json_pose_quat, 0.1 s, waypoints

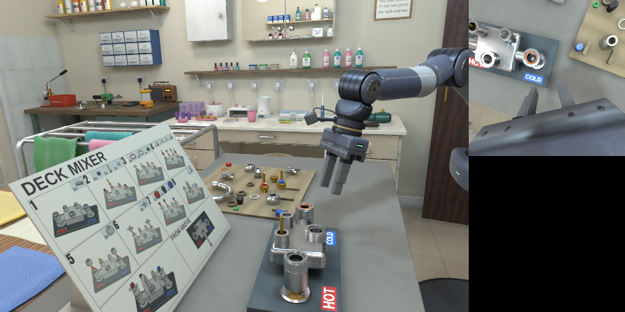R 538 562 120, 22 16 -96, 58 -82 0, 39. Base. Camera 487 1328 416, 33 -90 -28, -94 -33 -4
{"arm": {"position": [0.538, 0.562, 0.120], "rotation": [0.042, -0.944, -0.300, -0.131], "gripper": 0.039}, "base": [0.000, 0.000, 0.000]}

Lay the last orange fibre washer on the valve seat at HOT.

{"arm": {"position": [0.538, 0.563, 0.120]}, "base": [-0.004, -0.089, -0.001]}
